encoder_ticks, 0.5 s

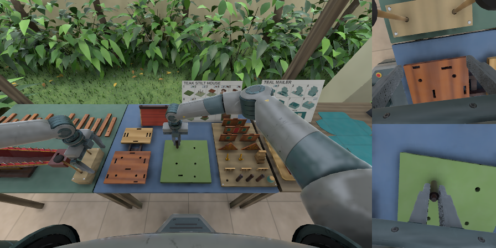R joints 77 5 -111 81 -100 67 -100, 572 56 842, -1 0 -100, 0 -100 0, 16. L joints 89 75 -121 116 74 -62 135, 445 462 899, 0 0 -100, 100 0 0, 128. Torso joints 829. Base. Head 0 50. Camera 133 3 1549, 64 0 -77, 0 -100 0
2929,2101,790,2967,915,2811,916,16,3066,2897,672,3367,2895,1344,3588,128,829,0,0,2048,2048,2616

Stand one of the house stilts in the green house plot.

2918,2098,786,2955,908,2803,912,0,3066,2896,672,3365,2896,1344,3587,128,829,0,0,2048,2048,2616
